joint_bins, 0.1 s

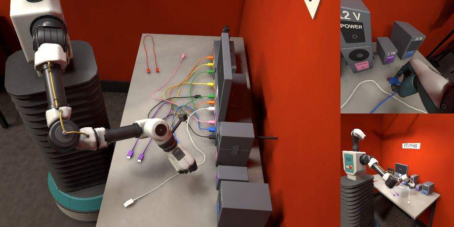R joints -15 59 99 18 -58 100, 412 -574 63, 31 11 -95, 34 -94 0, 7, tips 16 31 124, 16 61 125, 7 45 63, -10 43 57, -22 42 51. Torso joints 366. Base. Camera 132 -1192 1089, 21 65 -73, 95 -31 0

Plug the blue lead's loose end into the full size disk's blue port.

132 124 121 123 124 139 0 128 128 128 128 128 128 128 128 128 128 128 128 128 128 128 128 128 128 128
